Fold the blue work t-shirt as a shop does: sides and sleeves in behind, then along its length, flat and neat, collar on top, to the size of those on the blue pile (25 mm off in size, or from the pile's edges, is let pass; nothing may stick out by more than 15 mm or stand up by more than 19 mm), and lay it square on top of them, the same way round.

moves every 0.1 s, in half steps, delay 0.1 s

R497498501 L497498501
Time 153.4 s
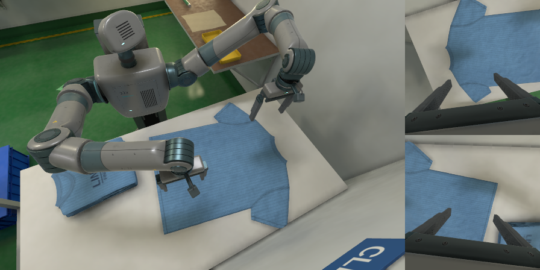C561 R490672294500600500405500469128e406617302 L574654362500600500405500469128e569599446

B498503500
B494511500
R498498504 B488523500
B481534500
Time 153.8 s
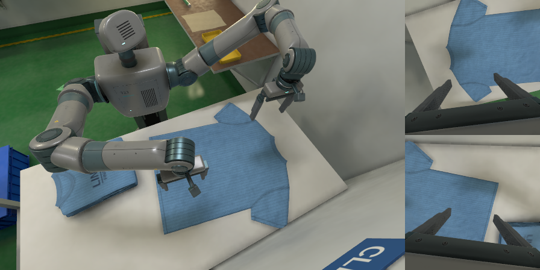C561 R492672296500600501405500469128e408617304 L575654363500600501405500469128e570599448

L504500509 B475544500
B471551499
B469556499
B468558499
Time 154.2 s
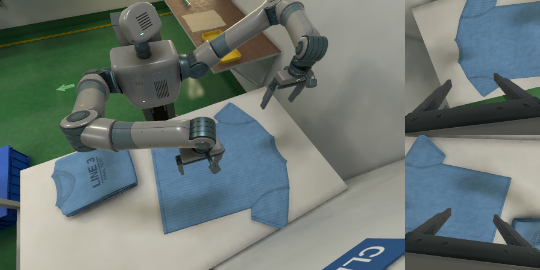C561 R507671312500600500405500469128e421616318 L591654380500600500405500469128e583599462

B468558500
B469556500
B471552500
B475545499
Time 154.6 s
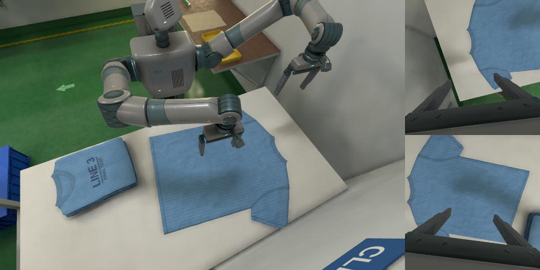C561 R527672334500600500405500469128e443617342 L611654402500600500405500469128e606599486

B480536500
B486525500
B493514500
hold
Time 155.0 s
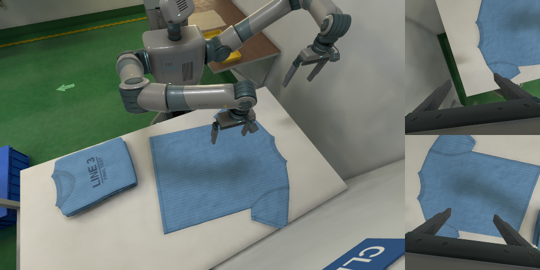C561 R536672343500600500405500469128e451617351 L620654411500600500405500469128e614598494

hold
hold
hold
hold
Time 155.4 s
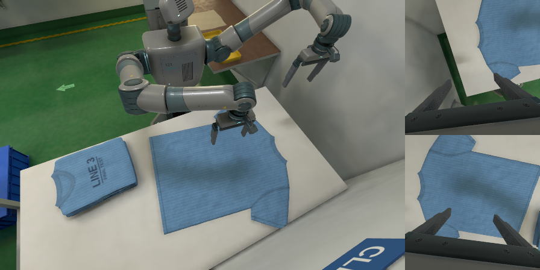C561 R536672343500600500405500469128e452617351 L619654410500600500405500469128e615599495

hold
hold
hold
R497498501
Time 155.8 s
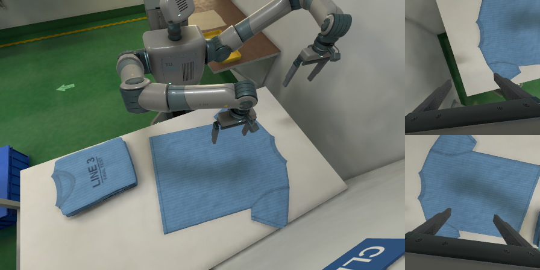C561 R536672343500600500405500469128e452617352 L620654411500600500405500469128e615599495

R498494504 L498494504
R498486504e506490501 L498486504e502490496
R496476503e504480500 L498476504e502478496
R497464501e504468500 L497464501e503466495
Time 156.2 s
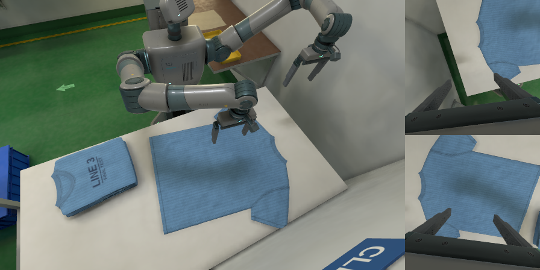C561 R536671343500600500405500469128e452616352 L620653411500600500405500469128e615598495

R497454501e504460500 L496454500e503456495
R497444501e506452501 L497444501e501448494
R497436501e505444503 L497434501e498440495
R496430503e507440504 L496428503e497438494
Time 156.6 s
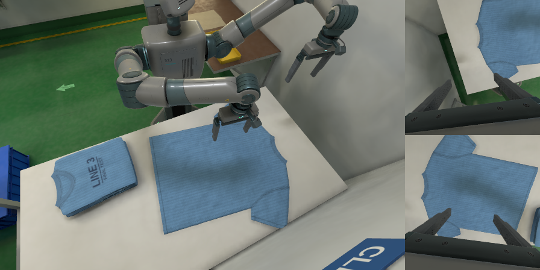C561 R536662343500600500405500469128e452608352 L620645411500600500405500469128e615590495

R496432503e505442503 L496432503e498440495
R496438503e506446501 L496438503e500442496
R497442501e506446501 L497442501e501444494
R497442501e506448501 L497442501e501444494
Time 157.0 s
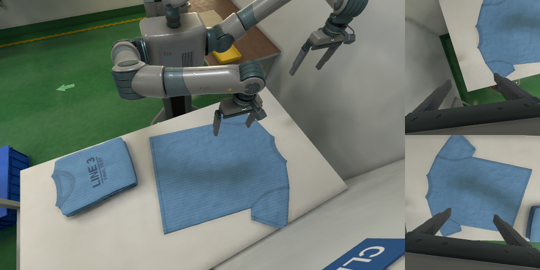C561 R536653343500600500405500469128e452600352 L620636411500600500405500469128e615583495

R497444501e506448501 L497442501e501444494
R496440503e506448501 L496440503e500444496
R496442503e506448501 L496442503e500444496
R496444503e506448501 L496444503e503446495
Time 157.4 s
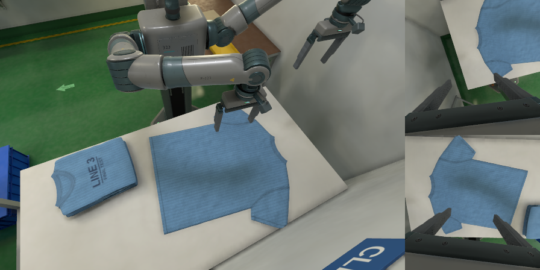C561 R536643343500600500405500469128e452589352 L620626411500600500405500469128e614571495

R497446501e504448500 L497446501e503446495
R497442501e506448501 L497442501e503444495
R497442501e506448501 L497442501e501444494
R496442503e506448501 L496442503e501444494
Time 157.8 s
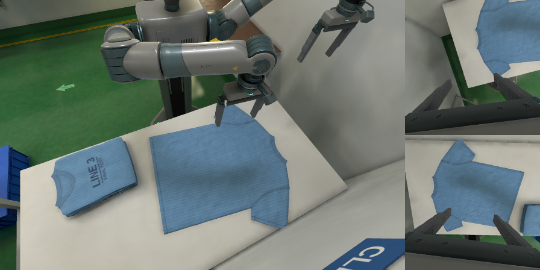C561 R536636343500600500405500469128e452583352 L620619411500600500405500469128e614565495

R496444503e506448501 L496444503e503446495
R496442503e506446501 L496440503e503444495
R497444501e504446500 L497442501e503444495
R497442501e504446500 L497440501e501442494
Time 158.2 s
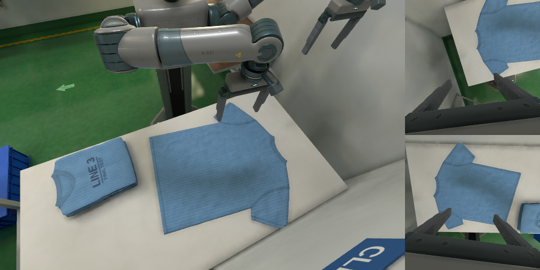C561 R536627343500600500405500469128e452574352 L620610411500600500405500469128e615556495

R496442503e506446501 L497440501e501442494
R496440503e506446501 L496440503e501442494
R496440503e506446501 L496440503e501442494
R496440503e506446501 L496440503e501442494
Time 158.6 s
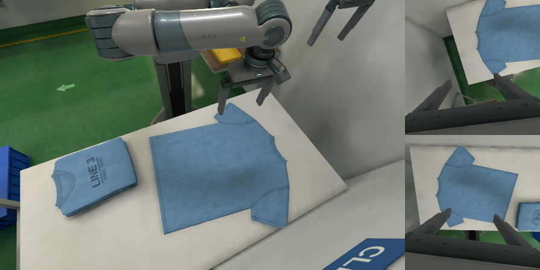C561 R536617343500600500405500469128e452563352 L620599411500600500405500469128e615545495

R496442503e506448501 L496442503e503444495
R497442501e506448501 L496440503e501444494
R497444501e506448501 L496442503e501446494
R497444501e506450501 L497444501e501446494
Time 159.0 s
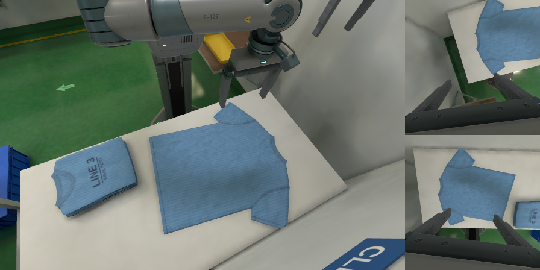C561 R536609343500600500405500469128e452556352 L620592411500600500405500469128e615538495

R496444503e506450501 L496444500e501446494
R496446503e504450500 L495448502e503446495
R496454503e504452497 L496452503e505448496
R496464503e504460497 L496462503e506458497
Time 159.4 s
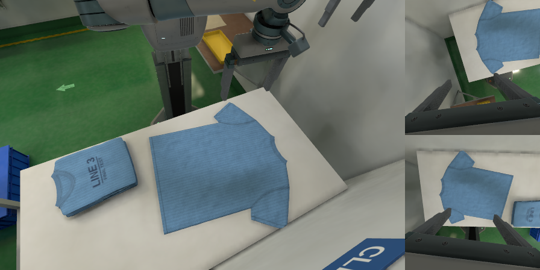C561 R536600343500600500405500469128e452545352 L620582411500600500405500469128e615527495

R495474502e505474498 L496474503e505470496
hold
L497492501
hold
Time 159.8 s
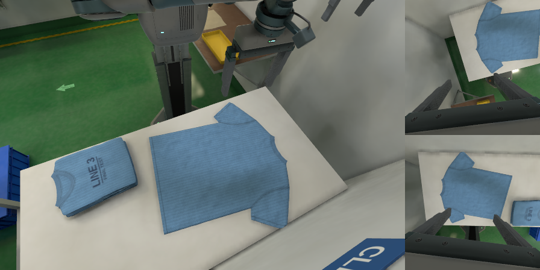C561 R536597343500600500405500469128e452542352 L620580411500600500405500469128e615524495

hold
R496496503
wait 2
R495500502
R489504503
R478510504
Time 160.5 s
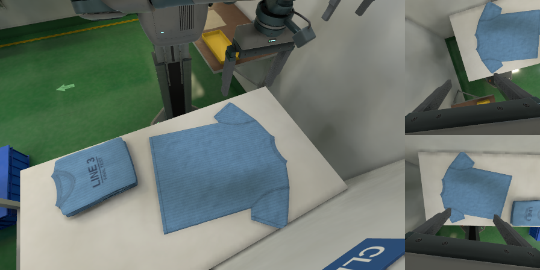C561 R536597343500600500405500469128e452542352 L620579411500600500405500469128e615524495

R465518507
R448528509
R434538511
R417548513
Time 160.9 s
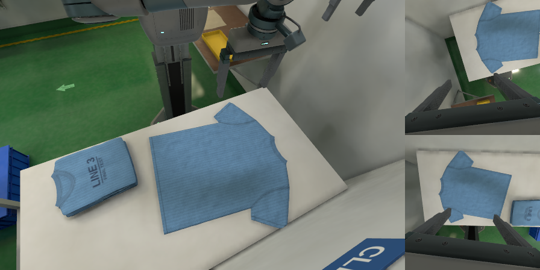C561 R532599344500600500405500469128e447543349 L620579411500600500405500469128e615524495

R404558515e411522467
R393564519
R386570520
R383570521
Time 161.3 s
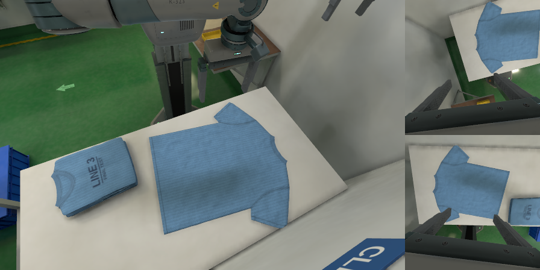C561 R519608346500600500405500469128e433546344 L620579411500600500405500469128e615524495

R383572521
R383572518
R384572519e397538489
R383570518e395538495
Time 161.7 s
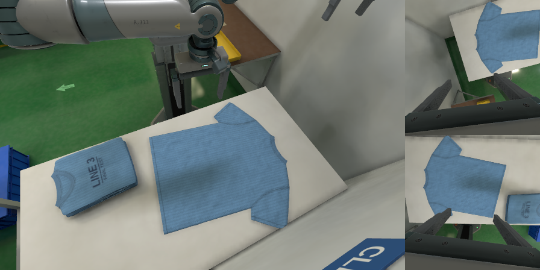C561 R501620349500600500405500469128e416551341 L620579411500600500405500469128e615524495

R383572521e394540499
R382572520e397544503
R383572521
R384572519
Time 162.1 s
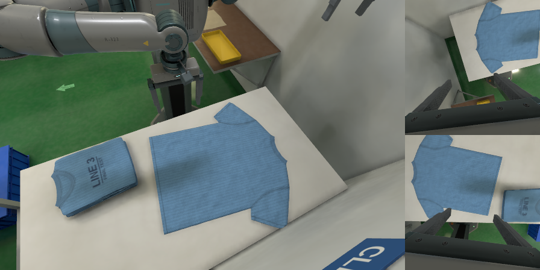C561 R483631352500600500405500469128e398558340 L620579411500600500405500469128e615524495

R383572521 L496498503
R384570519
R384570519
R391566518
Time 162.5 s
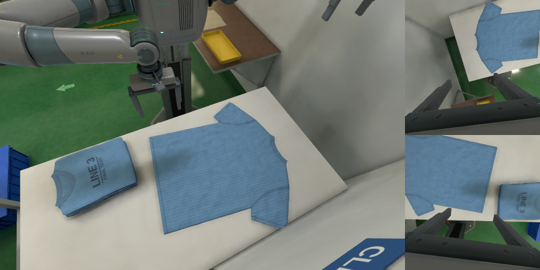C561 R465643354500600500405500469128e381566343 L620579411500600500405500469128e615524495

R400562518
R416552515e419534535
R430542513
R448530509
